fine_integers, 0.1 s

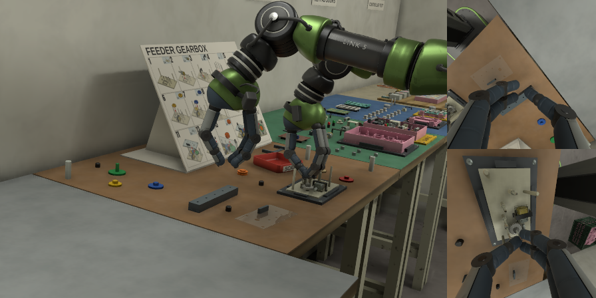R 348 38 55, -30 19 -94, -95 -3 30, 0, tips 0 -8 146, 12 5 147, -12 3 147. L 406 283 118, 0 0 -100, 71 71 0, 8, tips 0 13 146, 12 -12 146, -12 -12 147. Base. Camera -87 1169 391, 48 -84 -25, -86 -51 9
34826,3811,5461,21315,-21345,-5375,0,0,-776,14586,1151,522,14743,-1152,339,14662,40575,28321,11831,-12062,-29002,-40,791,0,1334,14596,1152,-1164,14617,-1151,-1168,14675,0,0,0

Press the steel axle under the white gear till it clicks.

34823,3814,5433,21315,-21346,-5382,0,0,-1076,14586,1151,822,14743,-1151,639,14662,40583,28336,11824,-12063,-29002,-47,814,0,1377,14645,1151,-1151,14608,-1151,-1189,14684,7,-8,0
